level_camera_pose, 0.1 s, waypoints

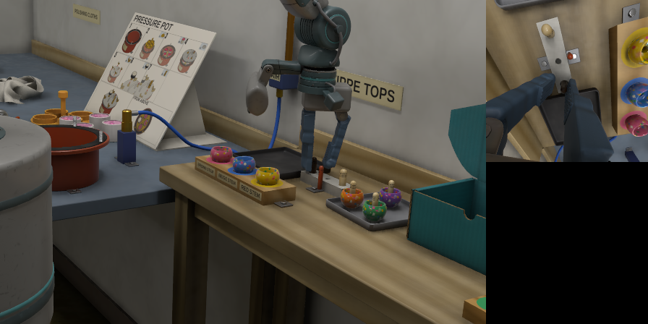R 144 406 1418, -1 100 0, -100 -1 -5, 22. Camera 442, 1 28 96, 100 -5 0
R536601604499600500400499495022

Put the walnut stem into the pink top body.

R536601604499600499400499495006
